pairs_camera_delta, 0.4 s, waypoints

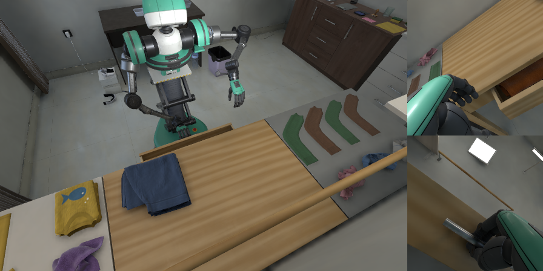R -93 35 1267, 39 91 -17, 18 -25 -95, 0, tips 13 46 121, 22 49 123, 4 50 122, -12 47 120, -27 53 108. L 183 -209 1204, -7 68 73, -41 -68 60, 56, tips 15 -11 124, 21 -82 126, 4 -82 125, -12 -82 122, -28 -85 109. Base. Camera 1738, 1 -61 -80

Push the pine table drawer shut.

R: position x=+8 y=+14 z=-11 rotation rx=-0.8 ry=+0.4 rz=+0.0 thumb thumb_x=+6 thumb_y=+26 thumb_z=-14 index index_x=-2 index_y=-10 index_z=-5 middle middle_x=+0 middle_y=-3 middle_z=-1 ring ring_x=+0 ring_y=+0 ring_z=+0 little little_x=+0 little_y=-1 little_z=+0 | L: position x=+1 y=+2 z=+0 rotation rx=+0.1 ry=+0.0 rz=+0.0 grip=+1 thumb thumb_x=+0 thumb_y=+1 thumb_z=+0 index index_x=+0 index_y=+0 index_z=+0 middle middle_x=+0 middle_y=-1 middle_z=+1 ring ring_x=+0 ring_y=-1 ring_z=+1 little little_x=+0 little_y=+0 little_z=+0 | base forward=+0 left=+0 turn_left=+0.0
